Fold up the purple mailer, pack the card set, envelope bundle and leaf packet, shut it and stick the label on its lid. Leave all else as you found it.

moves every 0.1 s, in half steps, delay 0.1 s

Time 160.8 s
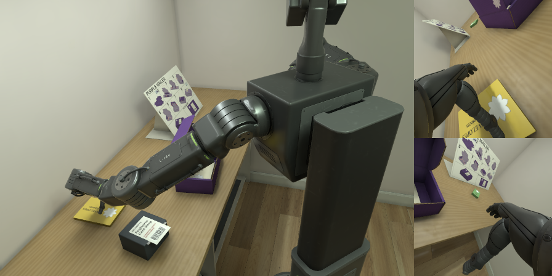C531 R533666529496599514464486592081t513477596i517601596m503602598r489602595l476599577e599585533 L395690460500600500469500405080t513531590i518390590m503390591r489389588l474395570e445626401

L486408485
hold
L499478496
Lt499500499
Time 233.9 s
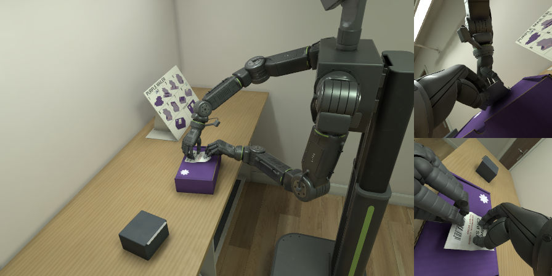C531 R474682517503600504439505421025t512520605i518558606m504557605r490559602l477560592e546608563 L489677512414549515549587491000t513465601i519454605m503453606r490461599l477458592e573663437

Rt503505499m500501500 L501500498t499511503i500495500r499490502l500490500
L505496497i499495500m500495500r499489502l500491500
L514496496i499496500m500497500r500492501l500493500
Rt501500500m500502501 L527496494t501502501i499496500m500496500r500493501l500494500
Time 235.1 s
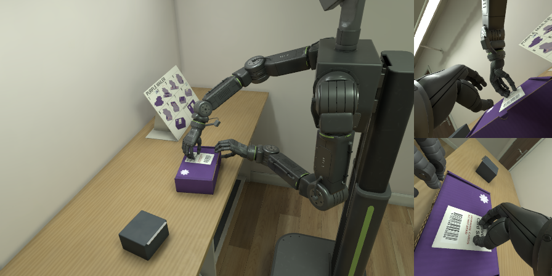C531 R475682517503600504439505421026t513521604i518560606m504560606r490559602l477560592e547608565 L502671503415550515549586490032t512483605i518438605m503438605r489438602l477436592e585663426

R560496490i500497499 L474462369t500501500i500498500m500498500r500498500l500499500e498470390
R551510492i500497500m499498500 L476470395t500506500i500494500m500494500r500494500l500494500e495472412
R533520496 L481480429t500507500i500493500m500493500r500493500l501495500e494478441
R515520499 L489490463
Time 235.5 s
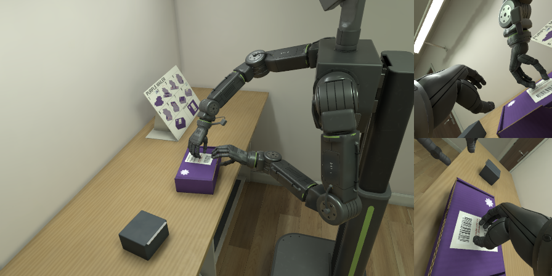C531 R482681515503600504439505421025t513521604i518558605m504558605r490559602l477560592e549604571 L498665483415550515549587491041t512488605i518434605m503433605r489433602l477431592e585659408

R504516499 L495496484500498500500i500496500l500497500
R503506499
R504500501 L503498499
R504492501i500501500m500501500
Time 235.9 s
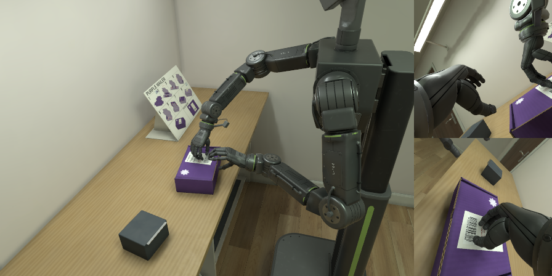C531 R483683515503600504439505421023t513521604i518557605m503557605r490559602l477560592e549605571 L497664478415550515549587491054t512494605i518427605m503427605r489427602l477426592e585657404

R506484502m501502500
R522482497
R545484492m500501500
R556496489m500499500e509474524
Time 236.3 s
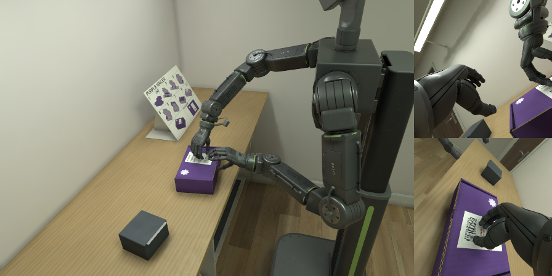C531 R484681515503600504439505421025t513521604i518558605m504558605r490559602l477560592e549603572 L497664478415550514549587491054t512494605i518427605m503427605r489427602l477427592e585657404

R556508491e508478520
R538518494
R522524497
R509518499
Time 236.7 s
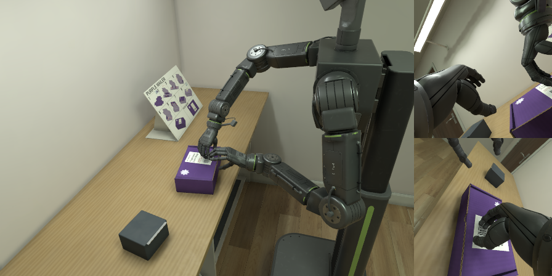C531 R492682514503600504439505421024t513521604i518558605m504558605r490559602l477560592e550600575 L497664478415550514549587491054t512494605i518427605m503427605r489427602l477427592e585657404

hold
R504508501
Rm500501501
hold
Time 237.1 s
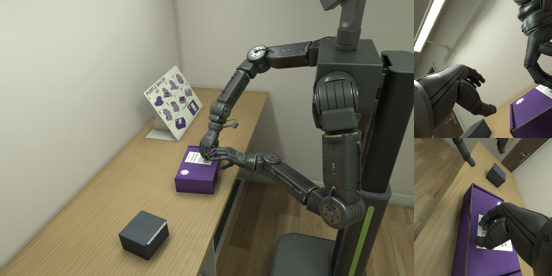C531 R493683513503600504439505421024t513521604i517557605m504557605r490559602l477560592e550600575 L497664478415550514549587491054t512494605i518427605m503427605r489427602l477427592e585657404

Rm499502501
R504496501i500501501
R505470504
R508446513499504502500t500498500i501504501m500505501r499502500l500502500
R513428532496510507500i501503500m500503500
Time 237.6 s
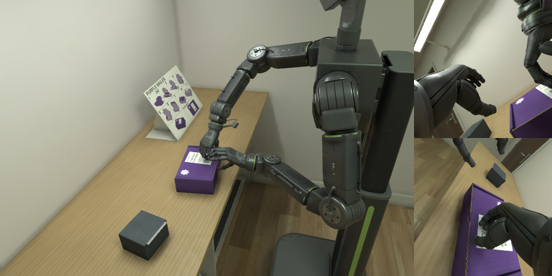C531 R493682513503600504439505421025t513521604i517558606m503558605r490559602l477560592e551600576 L497664478415550514549587491054t512494605i518427605m503427605r489427602l477427592e585657404

R525428557490518511500t500495501i500504500m500504500r500504500l500504500e546450570
R535436585487526515500t500496500r500504500l500504500
R543442605482534517500t500496500i500503500m500503500r500504500l500504500
R547448614480536521500t500495500i500505500m500504500r500505500l500505500
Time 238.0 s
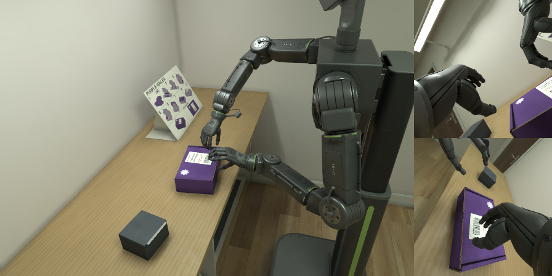C531 R495672521498600500433499426033t513517605i518562606m503563606r489563602l477564592e557592585 L497664478415550515549587491054t512494605i518427605m503427605r489427602l477427592e585657404

R548450617480538523500t500497500i500503500r500503500l500503500
R548450617480538523500t500494500i500506500m501506500r500506500l500506500
R542456602483534520500t500495500l500504500
R528472568
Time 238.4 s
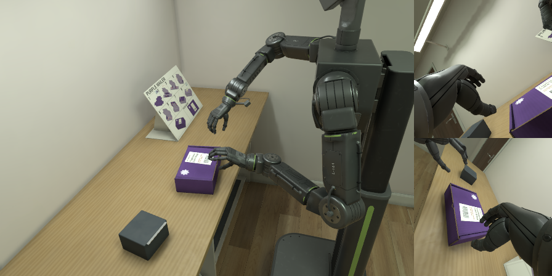C531 R502663539485598491420483442043t513512605i518567606m503567606r489568602l477570592e578594602 L497664478415550514549587491054t512494605i518427605m503427605r489427602l477427592e585657404

hold
R505496510
hold
hold
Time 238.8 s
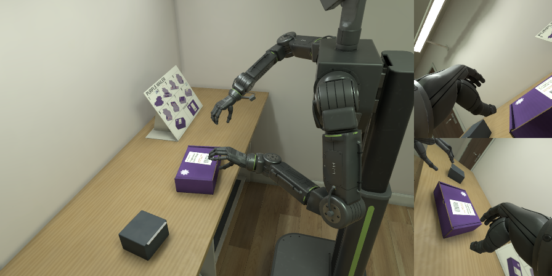C531 R505660548479597488416476451049t513508605i518570606m504570606r489571602l477572592e589595607 L497664478415550514549587491054t512494605i518427605m503427605r489427602l477427592e585657404

hold
hold
hold
hold
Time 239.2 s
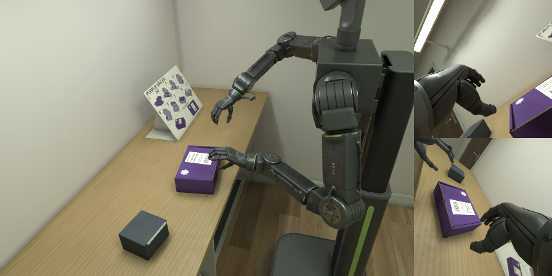C531 R505660548479597488416476451049t513508605i518570606m504570606r489571602l477572592e589595607 L497664478415550514549587491054t512494605i518427605m503427605r489427602l477427592e585657404

hold
hold
hold
hold
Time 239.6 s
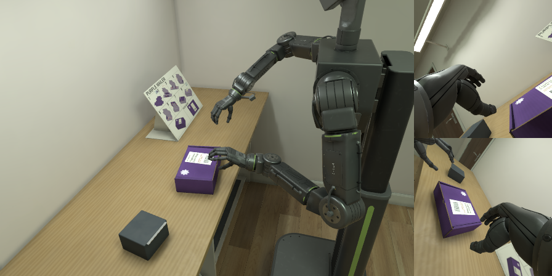C531 R505660548479597488416476451049t513508605i518570606m504570606r489571602l477572592e589595607 L497664478415550514549587491054t512494605i518427605m503427605r489427602l477427592e585657404

hold
hold
hold
hold
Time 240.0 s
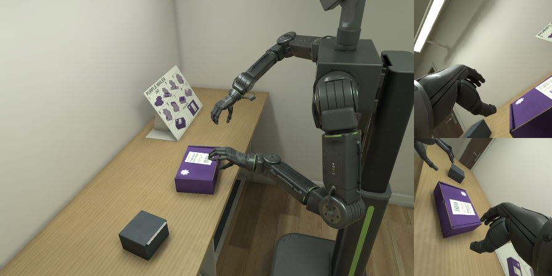C531 R505660548479597488416476451049t513508605i518570606m504570606r489571602l477572592e589595607 L497664478415550514549587491054t512494605i518427605m503427605r489427602l477427592e585657404

done
